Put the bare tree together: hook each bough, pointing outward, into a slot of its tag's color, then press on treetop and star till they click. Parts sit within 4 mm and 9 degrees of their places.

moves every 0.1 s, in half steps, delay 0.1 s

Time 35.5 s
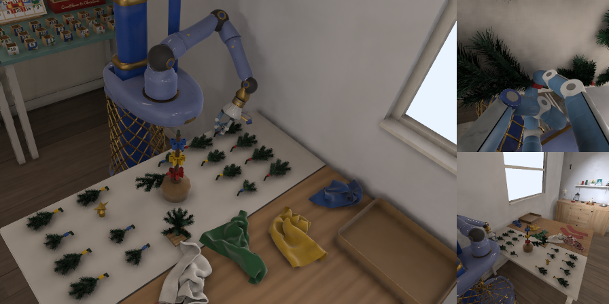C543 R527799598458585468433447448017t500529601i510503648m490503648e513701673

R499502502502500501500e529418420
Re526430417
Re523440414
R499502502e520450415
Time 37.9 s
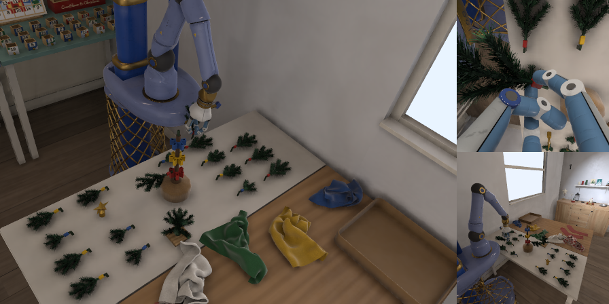C543 R495768556482598505527510404017t500529601i510503648m490503648e480641594

R414482401506432465500
R415478399497434463500
R417470403487436463500
R418462405478438461500
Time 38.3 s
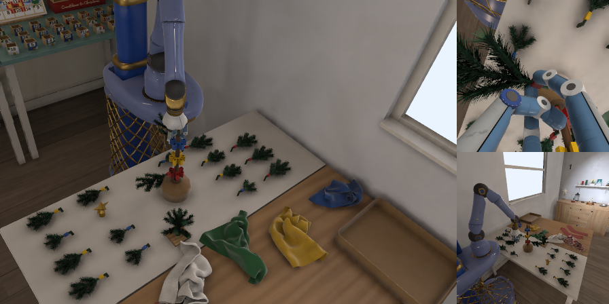C543 R475763533509600503574496433016t500528601i510503648m490503648e464640585

R427460412470444464500
R444466421466452469500
R473488438472464477500
R502508454482478485500
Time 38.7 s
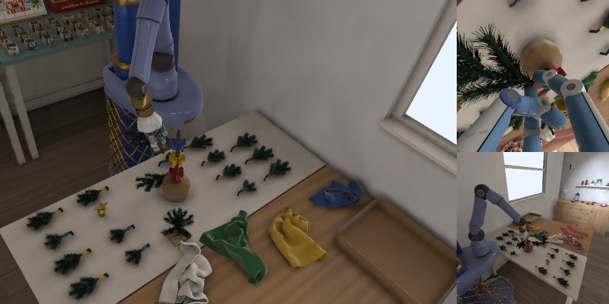C543 R464756516532594491588467465017t500529601i510503648m490503648e454642581

R523524472490490494500
R530528486
R521520497
hold
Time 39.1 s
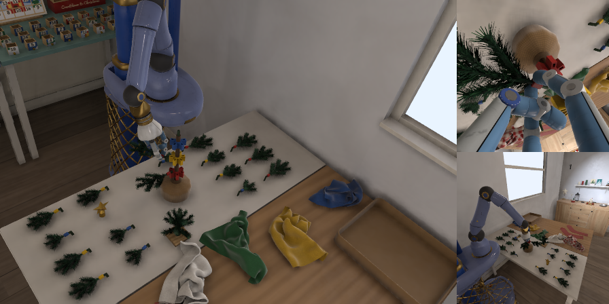C543 R468761512535593488588463471017t500529601i510503648m490503648e453644576

hold
hold
R512506489499494504500e507512498
R523514482496490507500e513516490
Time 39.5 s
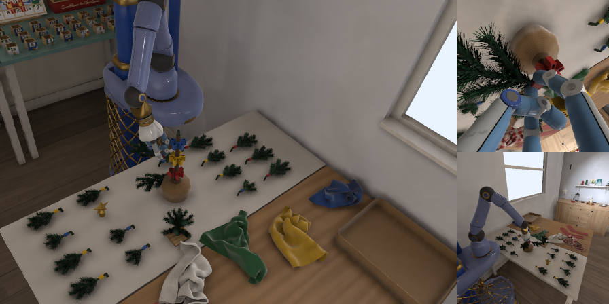C543 R469761512535593488588463471017t500529601i510503648m490503648e453644575

R522518487
R512514495
R505512497
R503510500
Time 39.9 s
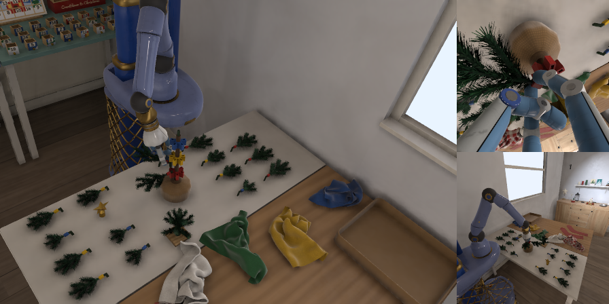C543 R473765509533594488590465475017t500529601i510503648m490503648e455647573

R502508501500500503500
R500508500
hold
hold
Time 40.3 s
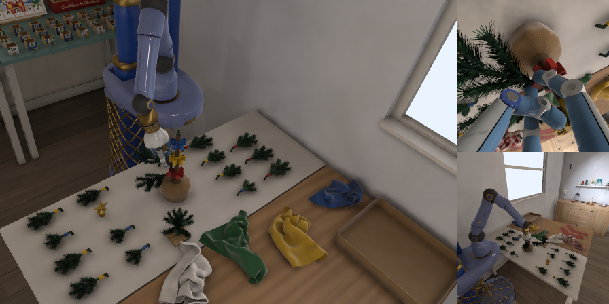C543 R473767509532594488591466475016t500528602i510503648m490503648e455648572

hold
R501504498501500498500
R501508498504500495500
R501510498501500493500
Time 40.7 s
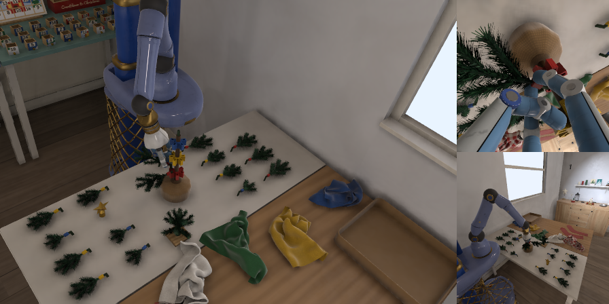C543 R473768509533594489590465475017t500529601i510503648m490503648e455649570

R503510500
R502510501498500496500
R500510500
hold
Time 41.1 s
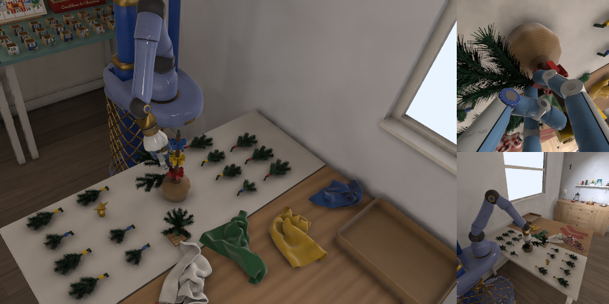C543 R473770509536592489589462475016t500529601i510503648m491502648e453650569

hold
hold
R501498498501500498500
R504498498504500498500
R504502498
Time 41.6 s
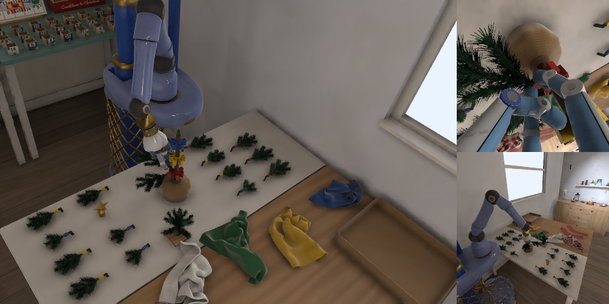C543 R473770509537592489589462475016t500529601i510503648m491502648e453650569

R501506498
R500504500
hold
hold
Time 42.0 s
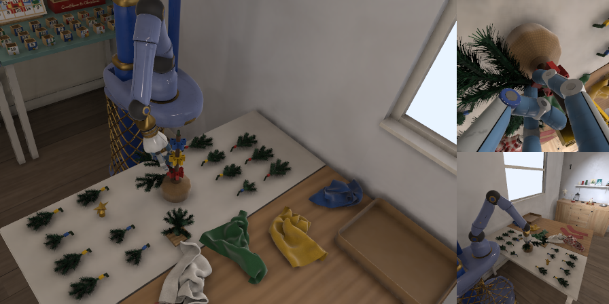C543 R474770509537592490589462475016t500529601i510502648m491502647e453650567

hold
Rt500500501i508504500m491505500
Rt500500499i509505500
Ri509505500m491505500
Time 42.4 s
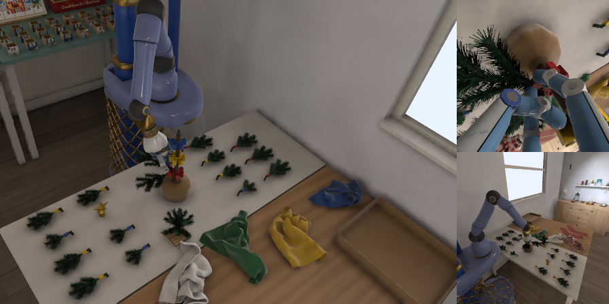C543 R474770509537592490589462475022t500528602i514504648m486504647e453650568

Ri507505500m492505500
Ri501503500m498503500
Rt500500501i498502500m501502500
Ri497501499m503501500
Rt500500502
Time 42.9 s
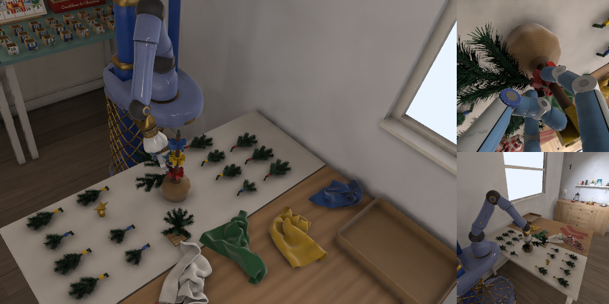C543 R474770509537592490589462475030t500529601i518509648m481509647e453650567

hold
hold
R496484502498500490500
R489466504494500485500
R474452509496500486500
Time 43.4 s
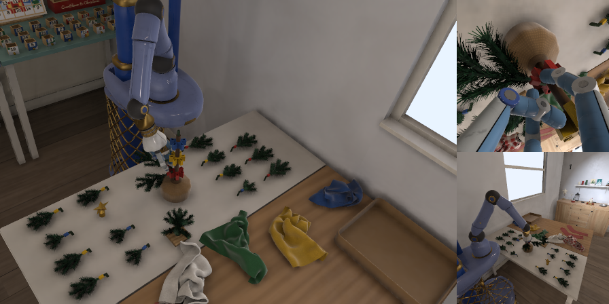C543 R473768509541591489587458475029t500529603i516509647m483509647e452650568

R466448516500502494500
R475462526507512504500
R496482541514526512500
R530508557522546521500
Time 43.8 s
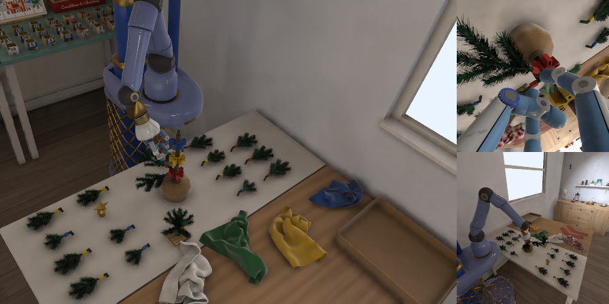C543 R468759514541590488585457469028t500528603i516509647m483509647e450645577

R557528569524562528500
R573540572520566530500
R578542569514566527500
R579538564506564524500
